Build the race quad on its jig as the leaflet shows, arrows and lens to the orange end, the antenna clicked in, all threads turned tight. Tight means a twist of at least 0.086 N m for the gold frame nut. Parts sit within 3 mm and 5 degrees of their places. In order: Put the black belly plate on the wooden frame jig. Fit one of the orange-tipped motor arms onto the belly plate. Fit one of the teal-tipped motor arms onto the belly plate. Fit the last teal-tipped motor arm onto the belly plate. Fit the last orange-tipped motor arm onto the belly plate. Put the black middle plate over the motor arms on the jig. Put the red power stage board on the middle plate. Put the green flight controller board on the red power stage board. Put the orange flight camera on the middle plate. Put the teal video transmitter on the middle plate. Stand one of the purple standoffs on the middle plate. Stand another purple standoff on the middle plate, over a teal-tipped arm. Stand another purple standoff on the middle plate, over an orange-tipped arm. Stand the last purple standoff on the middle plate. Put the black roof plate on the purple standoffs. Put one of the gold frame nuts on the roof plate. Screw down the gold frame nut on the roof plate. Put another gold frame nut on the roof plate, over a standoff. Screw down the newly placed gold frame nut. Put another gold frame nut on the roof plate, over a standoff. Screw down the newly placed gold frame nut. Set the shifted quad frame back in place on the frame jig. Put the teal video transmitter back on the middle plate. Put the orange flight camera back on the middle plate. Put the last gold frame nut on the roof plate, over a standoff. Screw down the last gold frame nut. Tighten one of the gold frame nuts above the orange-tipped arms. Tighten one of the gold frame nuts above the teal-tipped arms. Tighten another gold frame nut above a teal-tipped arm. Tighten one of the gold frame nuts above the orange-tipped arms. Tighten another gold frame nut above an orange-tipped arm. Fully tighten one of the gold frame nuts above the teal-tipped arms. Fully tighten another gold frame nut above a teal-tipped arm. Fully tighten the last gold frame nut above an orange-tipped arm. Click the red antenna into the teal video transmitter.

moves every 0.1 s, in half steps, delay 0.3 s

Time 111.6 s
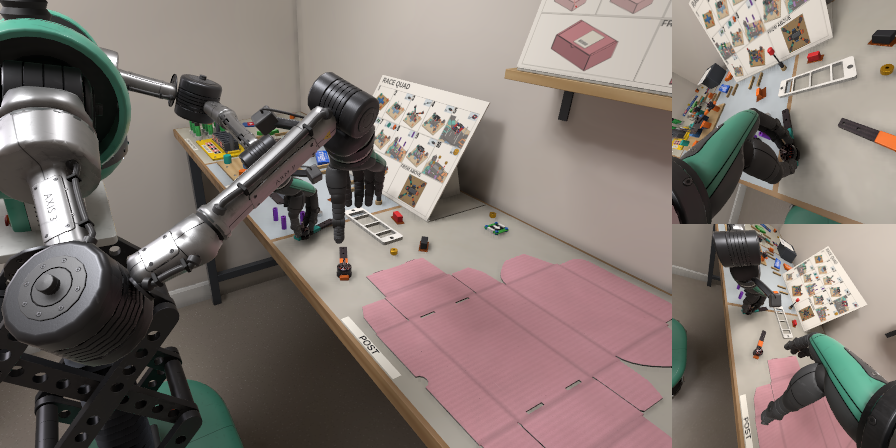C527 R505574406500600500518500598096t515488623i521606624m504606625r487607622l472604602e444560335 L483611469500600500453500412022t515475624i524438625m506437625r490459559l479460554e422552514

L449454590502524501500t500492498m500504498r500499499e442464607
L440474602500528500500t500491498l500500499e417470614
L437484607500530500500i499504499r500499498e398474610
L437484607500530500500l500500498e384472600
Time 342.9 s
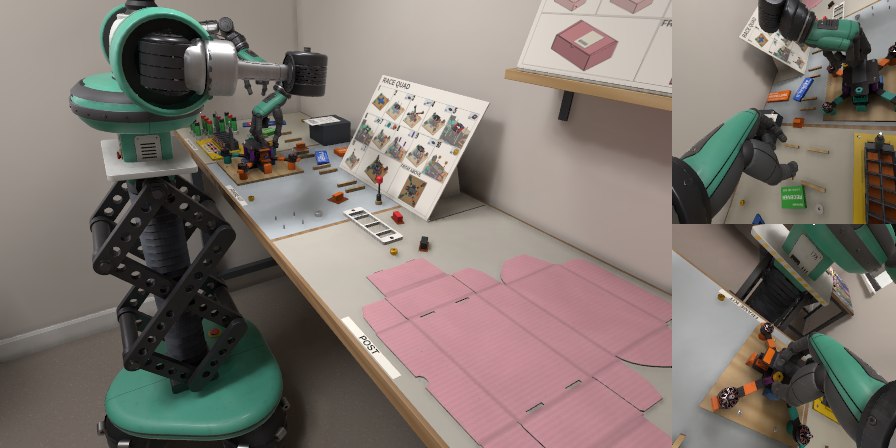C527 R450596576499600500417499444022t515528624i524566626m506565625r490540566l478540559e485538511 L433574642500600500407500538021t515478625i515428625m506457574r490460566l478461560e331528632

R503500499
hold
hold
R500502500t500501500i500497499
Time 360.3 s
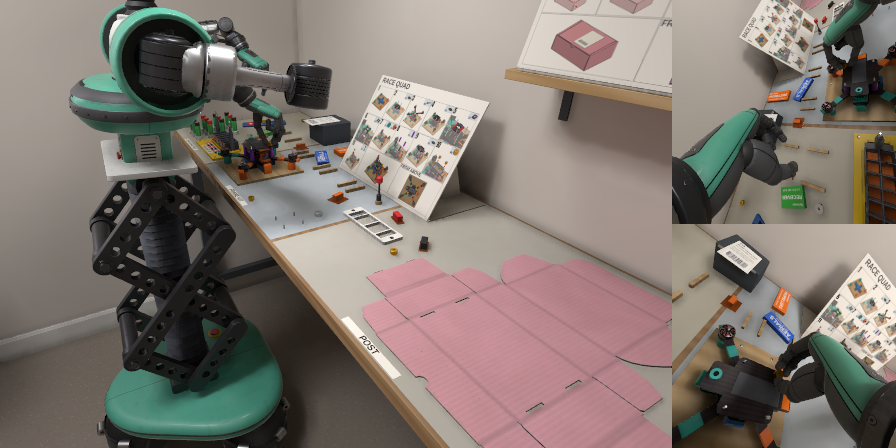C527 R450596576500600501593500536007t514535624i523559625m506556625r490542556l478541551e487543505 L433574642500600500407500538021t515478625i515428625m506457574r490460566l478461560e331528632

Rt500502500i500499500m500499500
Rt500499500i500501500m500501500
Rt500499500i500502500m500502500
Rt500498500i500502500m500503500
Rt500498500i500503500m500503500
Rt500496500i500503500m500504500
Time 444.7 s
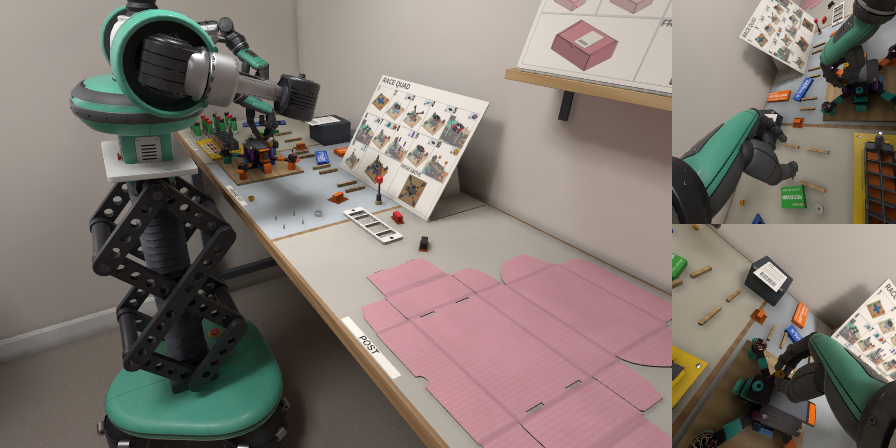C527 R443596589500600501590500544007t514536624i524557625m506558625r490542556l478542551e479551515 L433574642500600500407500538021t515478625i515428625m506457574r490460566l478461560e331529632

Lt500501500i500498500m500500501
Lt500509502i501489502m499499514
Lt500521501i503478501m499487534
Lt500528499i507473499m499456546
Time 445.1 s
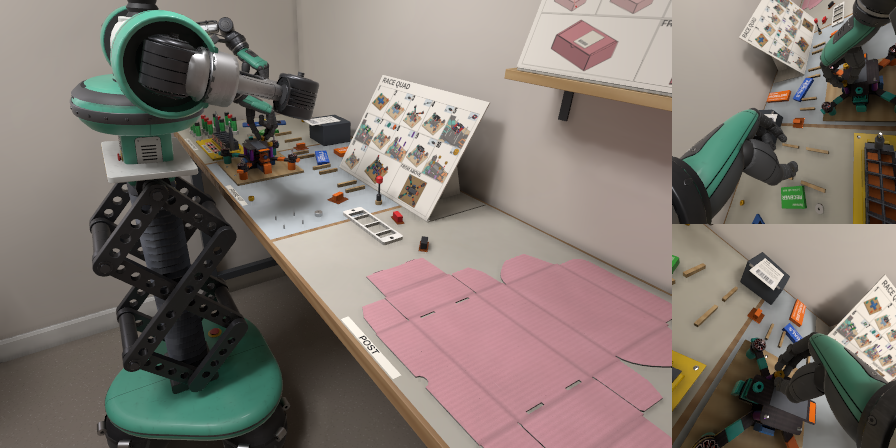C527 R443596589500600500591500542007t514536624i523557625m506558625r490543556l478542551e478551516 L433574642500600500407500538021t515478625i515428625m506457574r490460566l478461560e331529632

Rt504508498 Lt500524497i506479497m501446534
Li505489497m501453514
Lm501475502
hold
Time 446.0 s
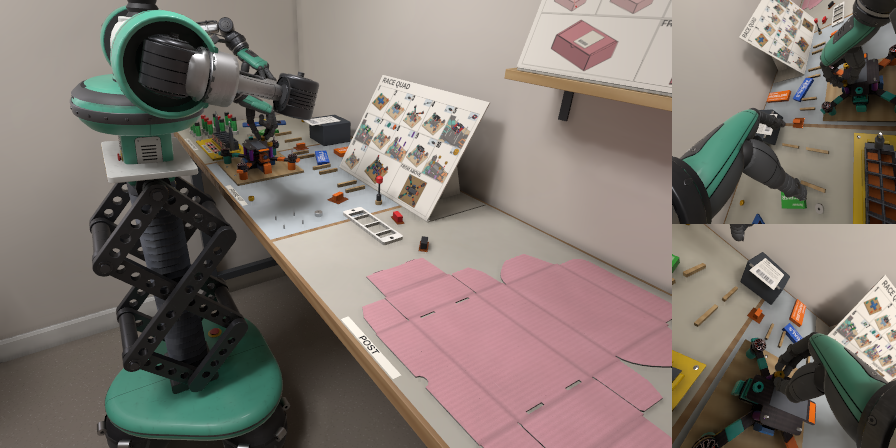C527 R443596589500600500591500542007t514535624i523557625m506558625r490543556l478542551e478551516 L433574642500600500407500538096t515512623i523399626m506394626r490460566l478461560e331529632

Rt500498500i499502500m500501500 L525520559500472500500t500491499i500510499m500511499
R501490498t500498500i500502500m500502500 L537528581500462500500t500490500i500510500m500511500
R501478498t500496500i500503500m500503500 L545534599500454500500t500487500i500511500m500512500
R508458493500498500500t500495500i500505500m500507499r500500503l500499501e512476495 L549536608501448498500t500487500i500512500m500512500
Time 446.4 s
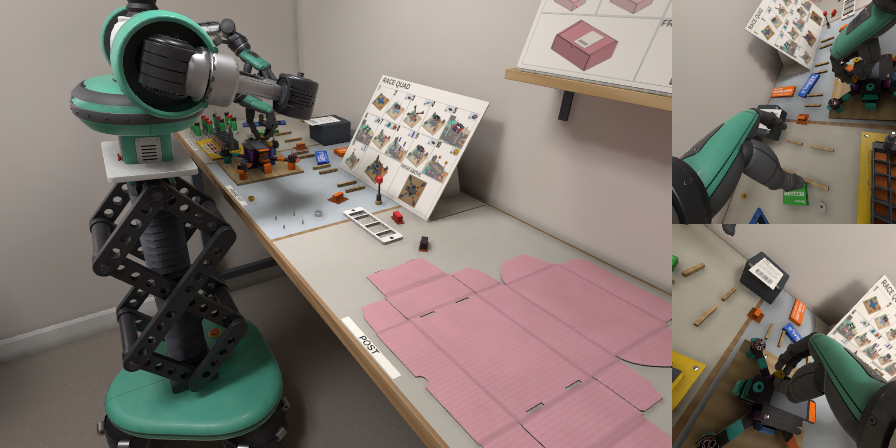C527 R443596589500600500591500542010t514534624i523559625m506559626r490543556l478542551e478551516 L435575646500600500405500530077t515498625i523407626m506404626r490460566l478461560e333528633

R520446483500494500500r500498506l501498505e528446485 L552538611501446498500t500490500i500512500m500512500
R547454459500488500500t501497500m500503500r500499504l501499504e554426449 L554538612503446499500t500491500i500512500m500512500
R571472434500482500500r500497504l501499506e568442407 L552540611502446501500t500492500i500505500m500511500
R588482420499478502500r500498504e566466372 L554536612503446499500t500498500i500505500m500505500
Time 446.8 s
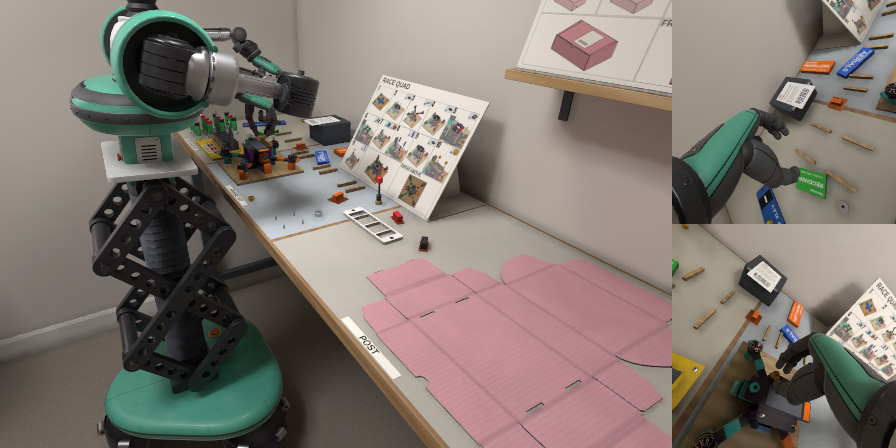C527 R443591589500600500591500542018t514530624i523563625m506563625r490543557l478541551e479549516 L443582666500600499400500499049t515484624i524421626m506419625r490460566l478461560e342528638

R593486414499476502500l500499504e551480353 L554538612503446499500t500497500m500503500
R592488413500474500500r500500502l500500502 L551538609503446499500t500497499i500503499m500502499l500500499
R590488412500474500500r500501502 L546540601503450499500t500498500i500501500m500501500
R587488408500476500500 L533552574503464499500t500498500i500501500m500501500
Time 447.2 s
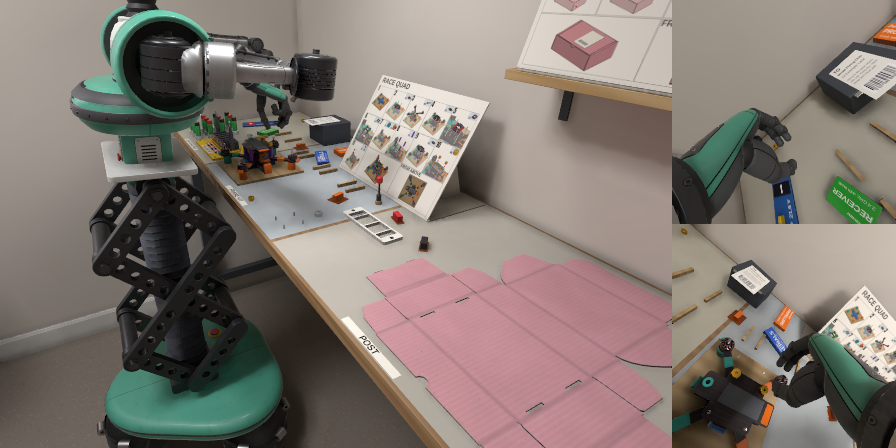C527 R457584577500600500585500553023t515528624i523566625m506566625r490540563l479539557e492537498 L454591691500600499408499461028t515475624i524431626m506432625r490460566l478461560e359530643

R585486405500476500500 L520558543503478499500t501495499i500503499m500503499r500499498l501499498
R578486401498476499500 L509548518t500500501i500499500m501500500r500499500l501500500
R573486396498474499500 L502530505t500501500i500499500r500500501
R568488393500474500500 L499514502m500499501
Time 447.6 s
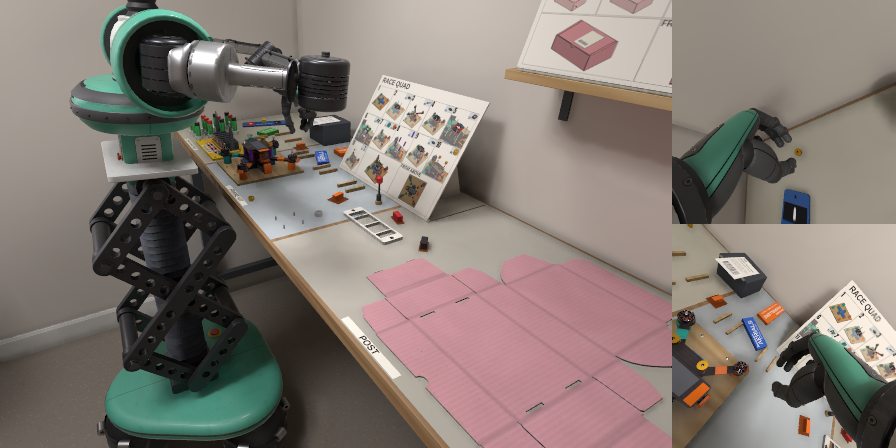C527 R476582558500600501573500568023t515528624i523566625m506566625r490540566l479539559e495534463 L463601711500600499426499433024t515473624i524434625m506433625r490460566l478461559e382534643

R567488391500474500500 Lt500501500l500500501
R564486389500474500500
R562486388500474500500
R556488387498474499500
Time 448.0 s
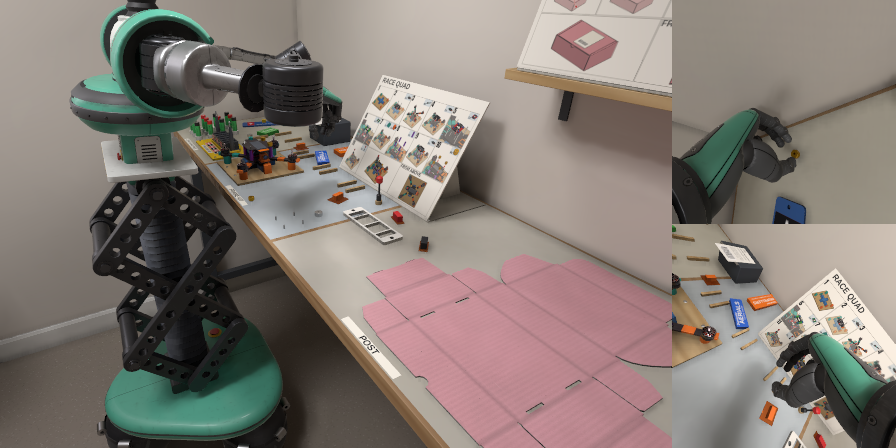C527 R492579536500600500559500581023t515528624i523566625m506566625r490541566l479539560e483531430 L464608713500600500429500430023t515472624i524434625m507434625r490460566l479461559e387538642

R552488385498474499500
R548488388500474500500
R543488394500476500500e453502473
R536490411500478500500e467504485
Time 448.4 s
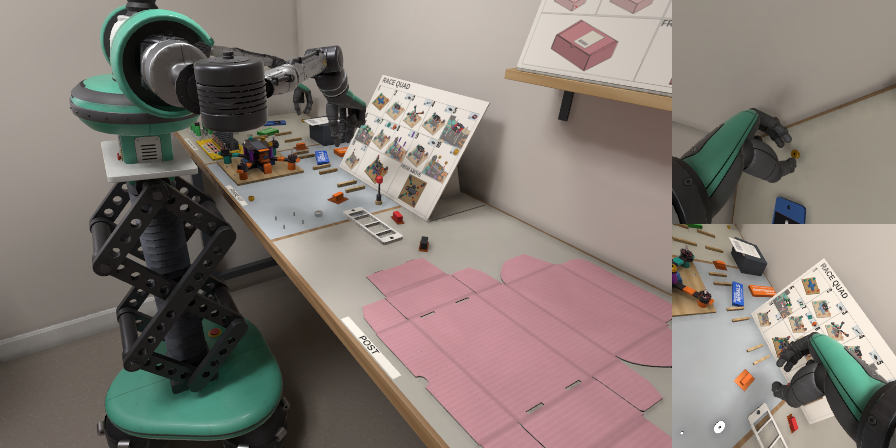C527 R505576512500600500543500590023t515528624i523566625m506566625r490541566l479539560e463527412 L465608713500600500429500430024t515473625i524434625m506434626r490460566l479461560e387538642

R528492431500482500500
R518496453497488501500
R511496472498494499500
R505498487
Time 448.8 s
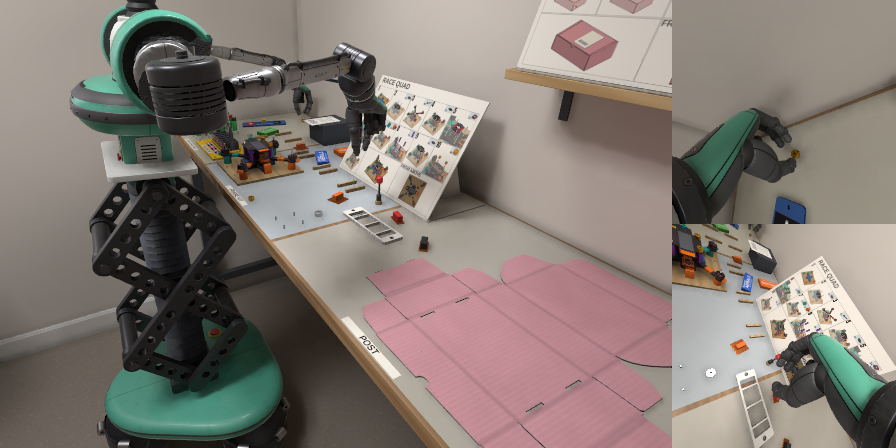C527 R514574490500600501527499596023t515528624i523566625m506566625r490541566l479539560e452527406 L464608713500600500429500430024t515473625i524434625m506434626r490460566l479461560e387538642

hold
hold
hold
L499510502
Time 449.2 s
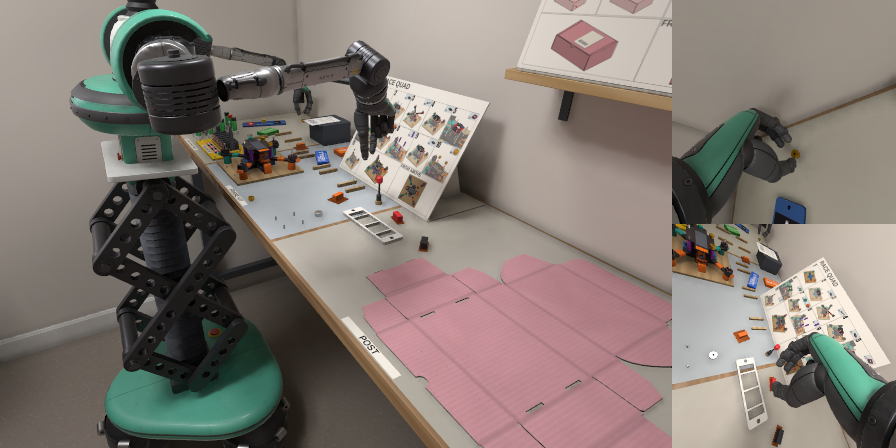C527 R517573483500600501521499598023t515528624i523566625m506566625r490541566l479539560e451526405 L465608713500600500429500430024t515473625i524434625m506434626r490460566l479461560e387538642

L496520503
L497528501
L500530500
L502528501
L500522500
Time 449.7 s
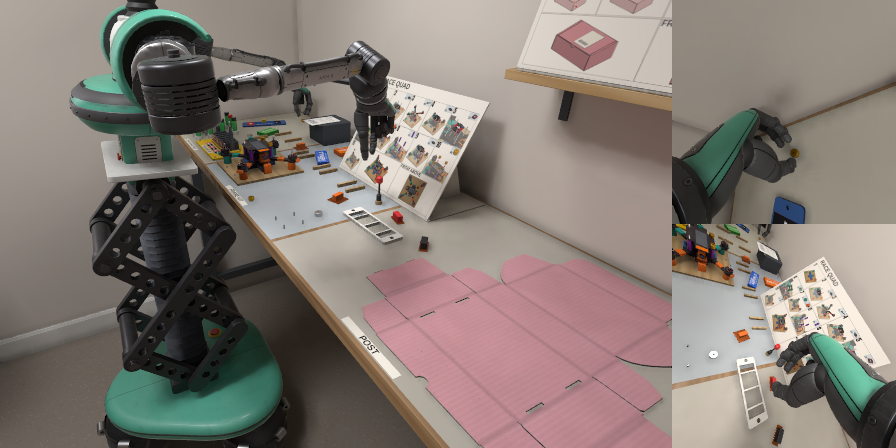C527 R517573483500600500521500598023t515528624i523566625m506566625r490541566l479539560e451526405 L464610714500600500429500429024t515473625i524434625m506434626r490460566l479461560e387539641

L501512498
hold
hold
hold
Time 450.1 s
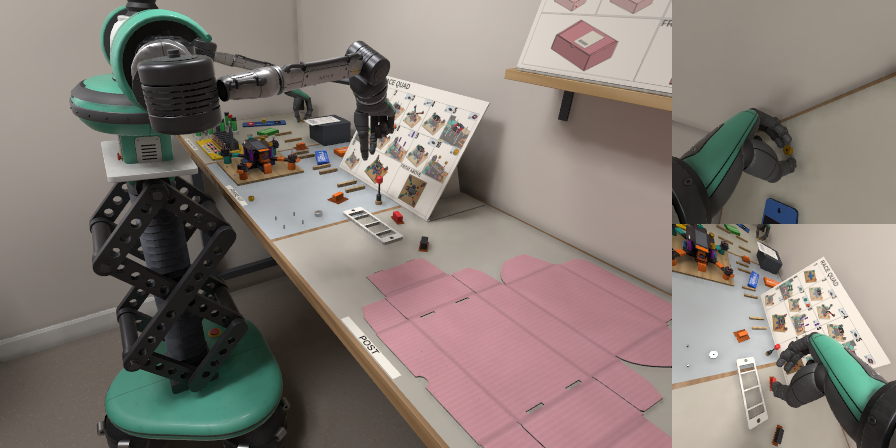C527 R517573483500600500521500598023t515528624i523566625m506566625r490541566l479539560e451526405 L464616714500600500429500430024t515473625i524434625m506434626r490460566l479461560e390542640

Lt500495500i500504500m500505500
hold
Lt500494500m500506500
L499504502t500494500i500504501m500506500
Lt500493499i500504500m500506499
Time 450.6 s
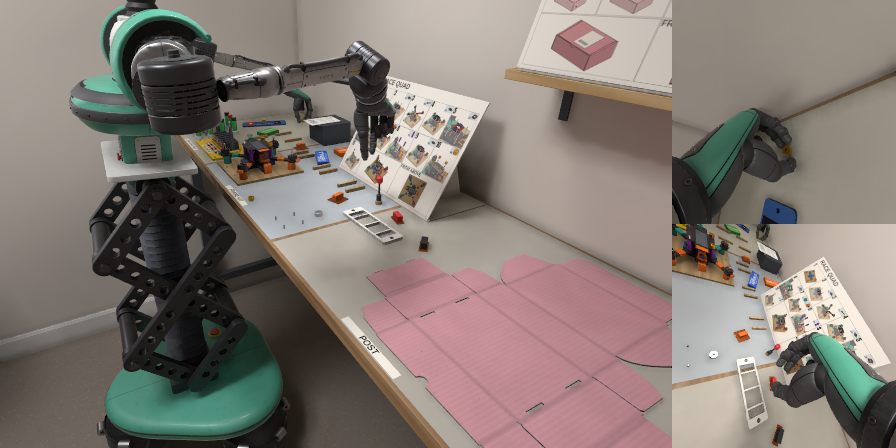C527 R517573483500600500521499598023t515528624i523566625m506566625r490541566l479539560e451526405 L464616714500600500429500430021t515472625i524436625m506437626r490460566l479461560e390542640

Lt500493500i500505500m500506500
Li500506500m500505500
Lt500495498i500502499m500501499
Lt501491496i499503498m500502497r500500498l500500498
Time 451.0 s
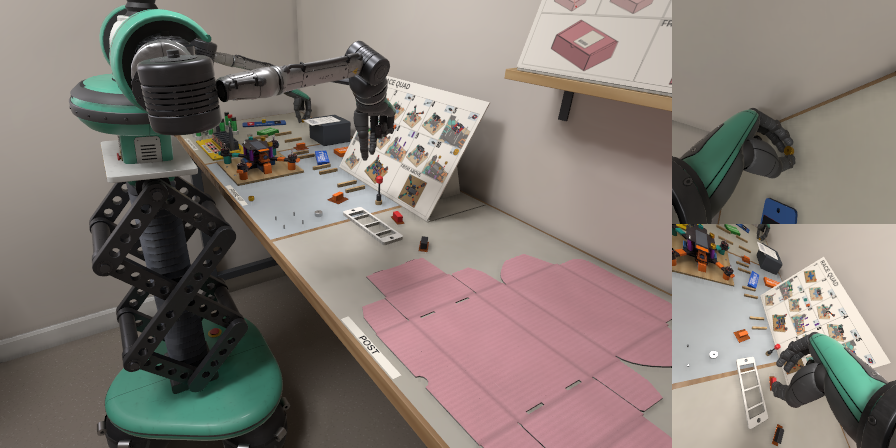C527 R517573483500600500521499598023t515528624i523566625m506566625r490541566l479539560e451526405 L464616714500600500429500430010t515467625i524441626m506444625r490460566l479461560e390542640

Lt501486495i499504498m500504497r500500497
Li499505498r500500497l501500497
Lr500500497l501499497
Lt501489497m499505498r500500497
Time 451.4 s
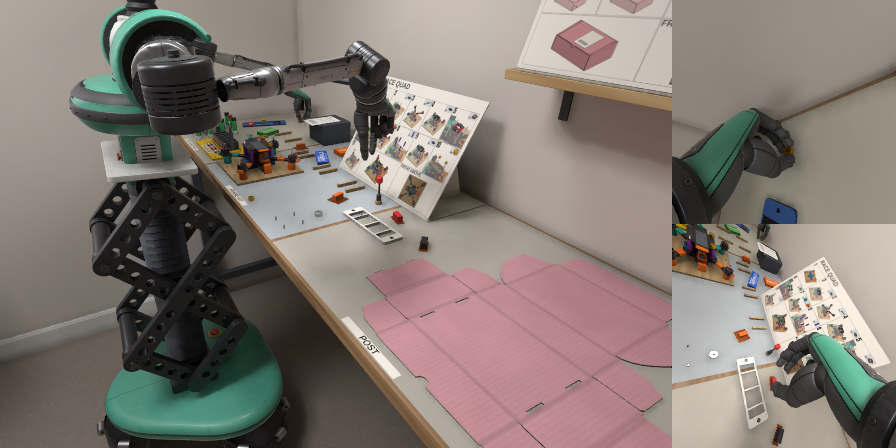C527 R517573483500600500521499598023t515528624i523566625m506566625r490541566l479539560e451526405 L464616714500600500429500430008t515466624i524442625m506444625r490460565l479461559e390542640

Lr500500497l501500498
Li498506498r500500497l500500498
L500500500
L500492500r500499497l500500498
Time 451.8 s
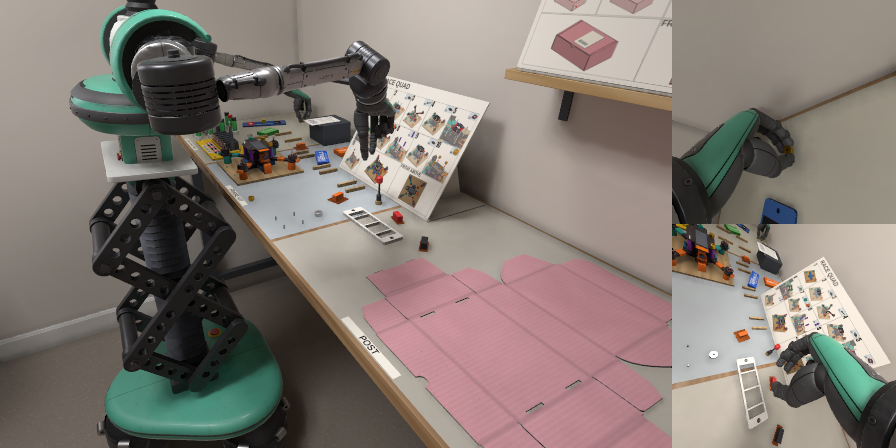C527 R517573483500600500521499598023t515528624i523566625m506566625r490541566l479539560e451526405 L464616714500600500429500430007t515465624i524442625m506444625r490460561l479460555e390542640

L500476500e489478508
L497456501l500499498
L498436499
L498420499r500499499
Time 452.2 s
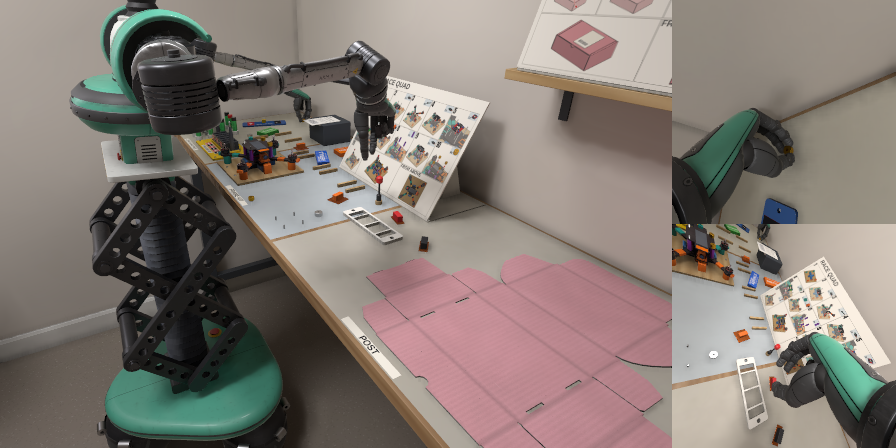C527 R517573483500600500521500598023t515528624i523566625m506566625r490541566l479539560e451526405 L464615714500600500429500430007t515465624i523442625m506445625r490460558l479460553e390542640

L498420499
L500432500t500489496r500499499l500499499
L500450500
L500466500
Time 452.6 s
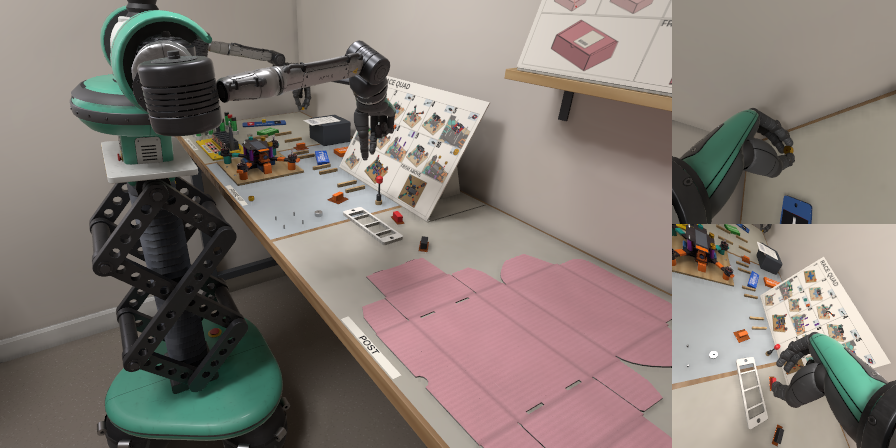C527 R517573483500600500521500598023t515528624i523566625m506566625r490541566l479539560e451527405 L464601714500600500429500429007t515465624i523442625m506445625r490459557l478459551e385535643

L500482500r499499500
L500492500
hold
hold
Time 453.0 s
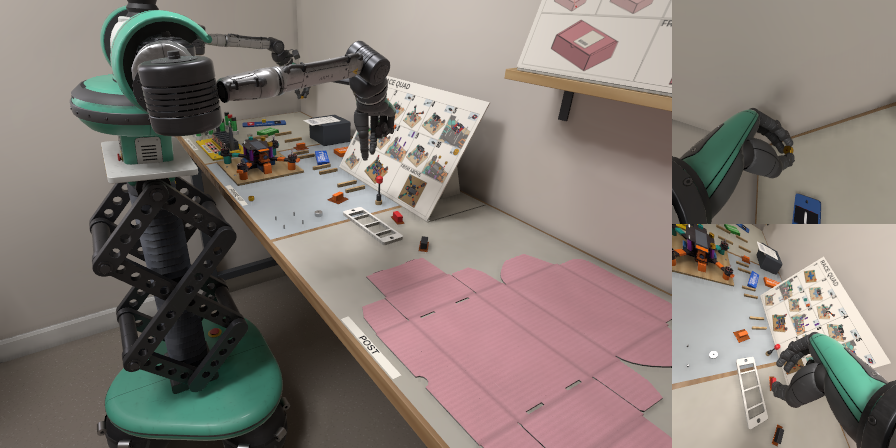C527 R517573483500600500521500598023t515528624i523566625m506566625r490541566l479539560e451527405 L464591714500600500429500429007t515464624i523442625m506445625r490458556l478458551e383531643

hold
B497501500
B486505500
B472509500
Lt499490497m500505497 B459513500
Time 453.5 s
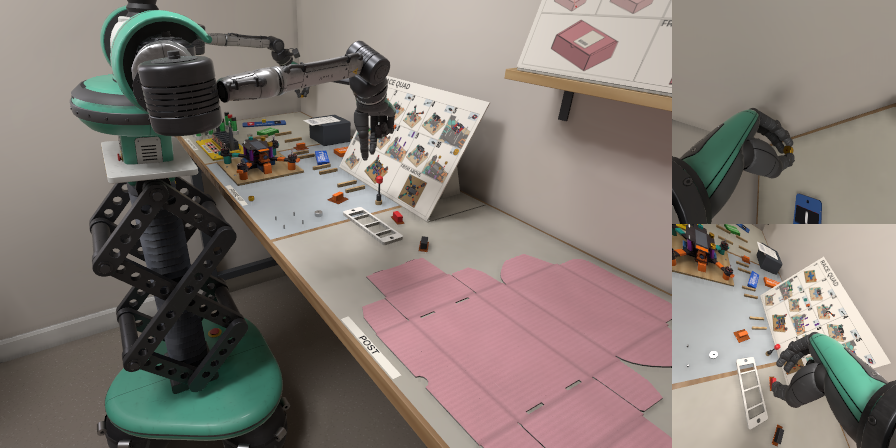C527 R517573483500600500521500598023t515528624i523566625m506566625r490541566l479539560e451527405 L464591714500600500429500429007t515464624i523442625m506445625r490457556l478458551e382531643

B450516499
B446518499
B447517499
B453515500
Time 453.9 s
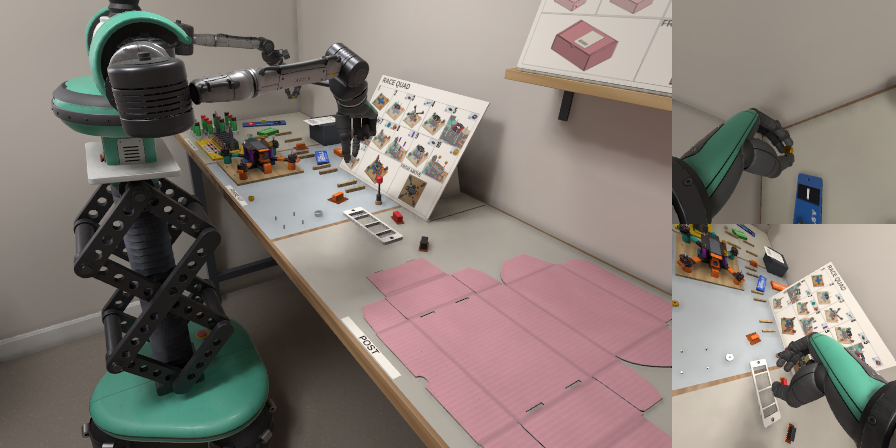C527 R504574481500600500521500598023t515528624i523566625m506566625r490541566l479539560e440527403 L451591711500600500429500429007t515465624i523442625m506445625r490457556l478458551e372531641

R506502501499498502500 B463512500
L507502499 B476508500
B490504500
hold
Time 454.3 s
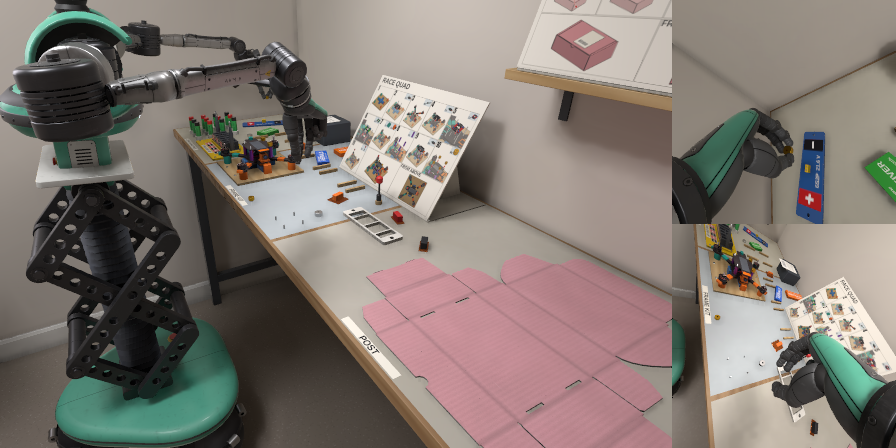C527 R480573476501600500521499598023t515528624i523566625m506566625r490541566l479539560e416527399 L427591707501600500429500430007t514465624i523442625m506445624r490457556l478458551e349531637

hold
hold
R496498498
hold
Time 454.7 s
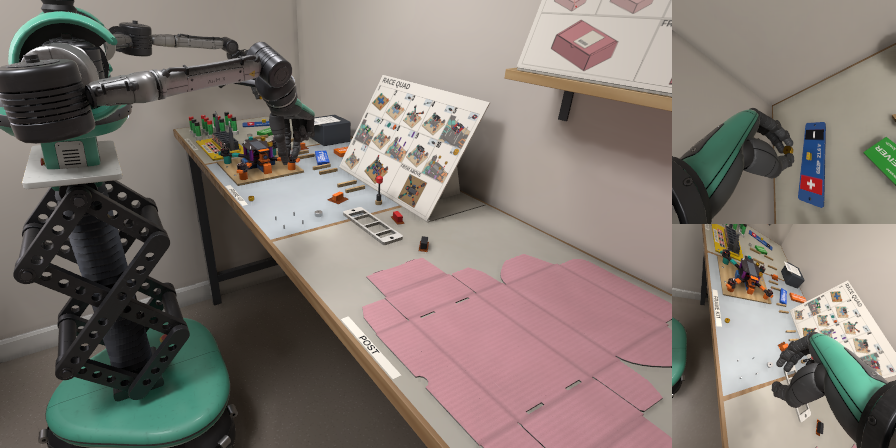C527 R476573476500600500521500598023t515528624i523566625m506566625r490541566l479539560e410527398 L424591707500600500429500430007t514465624i523442625m506445624r490457556l478458551e342531636

hold
hold
hold
hold
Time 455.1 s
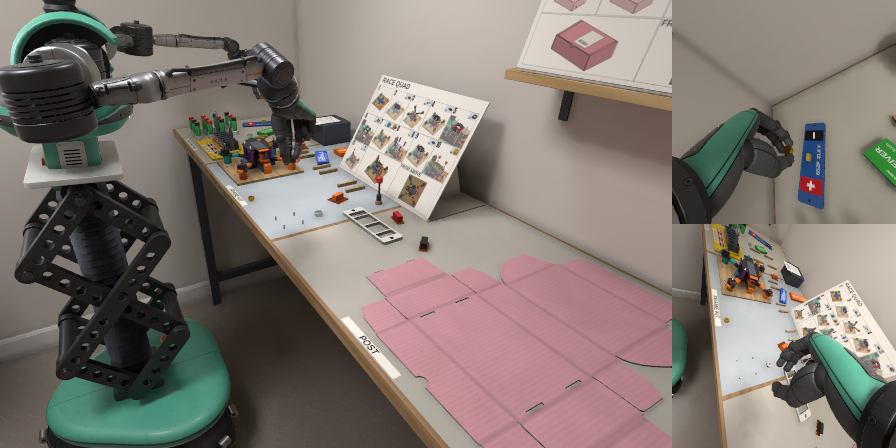C527 R476573476500600500521500598023t515528624i523566625m506566625r490541566l479539560e410527398 L424591706500600500429500430007t514465624i523442625m506445624r490457556l478458551e342531636

L498498490500502500500
L499496477500504500500
L503496456500506500500
L506496438500510500500
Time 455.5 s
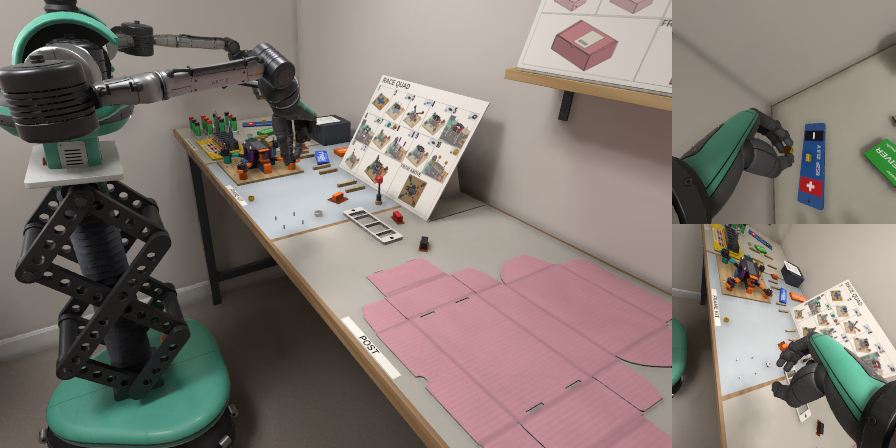C527 R477573476500600500521500598023t515528624i523566625m506566625r490541566l479539560e410527398 L424591706500600500429500430007t514465624i523442625m506445624r490457556l478458551e342531636

L510494413500514500500
L510490395500518500500
L510490383500520500500
L511492377500520500500
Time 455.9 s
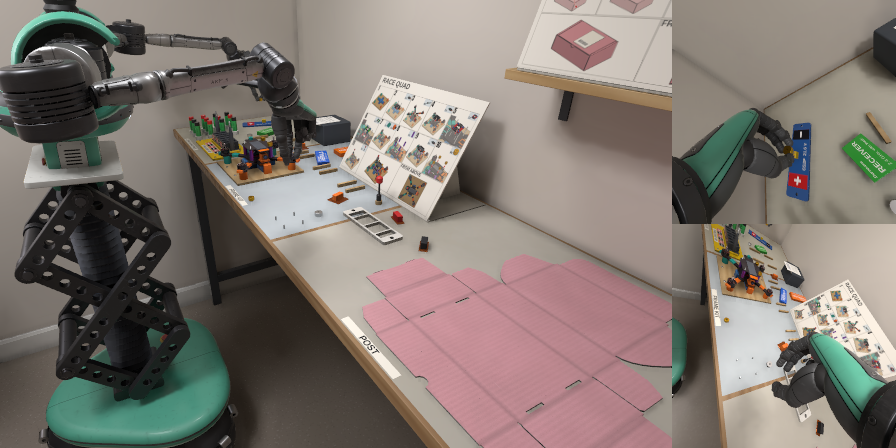C527 R477573476500600500521500598023t515528624i523566625m506566625r490541566l479539560e410527398 L425590696500600500425500434007t514465624i523442625m506445624r490457556l478458551e336530637

L512492375500520500500e471492498
L512494375499520502500e485492499
L512492375499522502500e489496499
L512492375500522500500e500494500
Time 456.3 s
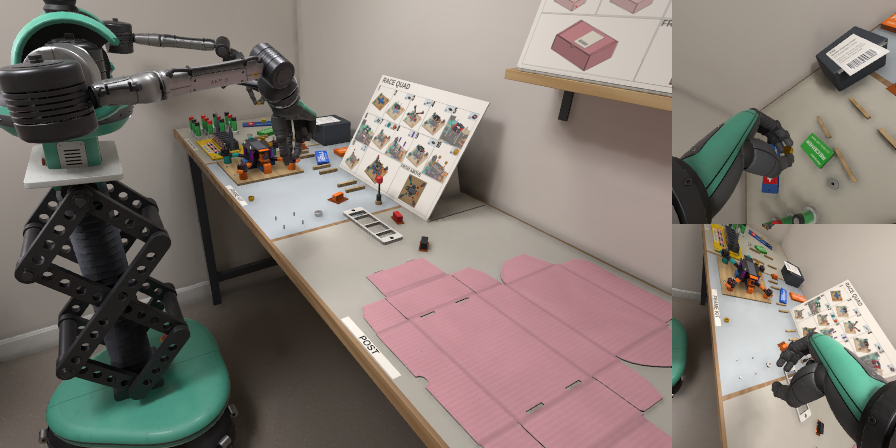C527 R476573476500600500521500598023t515528624i523566625m506566625r490541566l479539560e410527398 L428589670501600501416501445007t514465624i523442625m506445624r490457556l478458551e326529637

L511492377500520500500e504500500
L511494377499520502500e515502501
L512494375497522501500e524496501
L512494375498522499500
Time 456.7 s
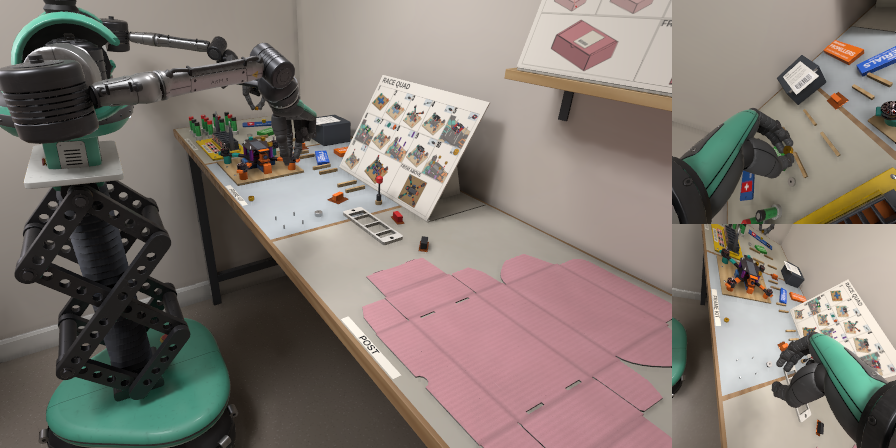C527 R477573476500600500521500598023t515528624i523566625m506566625r490541566l479539560e410527398 L430587643501600502409502459007t514465624i523442625m506445624r490457556l478458551e323527637

L513492376500520500500
L513492378500520500500
L511492377500520500500e555494499
L511492377500520500500e566490494
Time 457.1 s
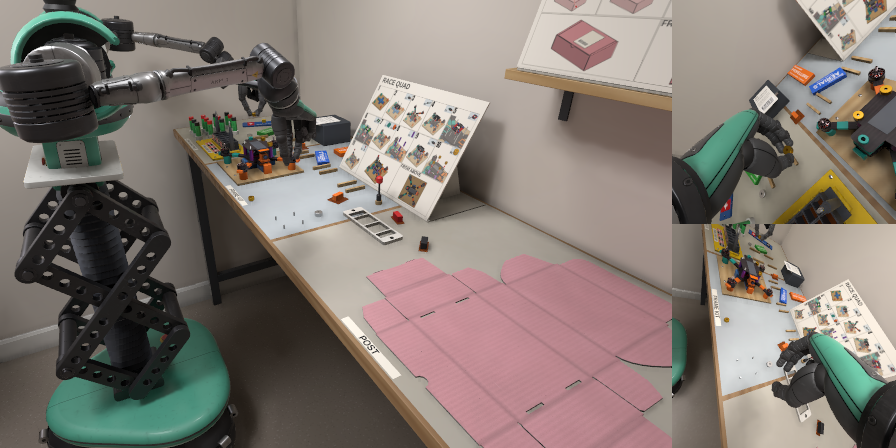C527 R477573476500600500521500598023t515528624i523566625m506566625r490541566l479539560e410527398 L433585617501600501404502474007t514465624i523442625m506445624r490457556l478458551e328527637

L512492379500520500500e570492492
L512492387500520500500e573494486
L507504404500516500500e564500486
L507512427500512500500
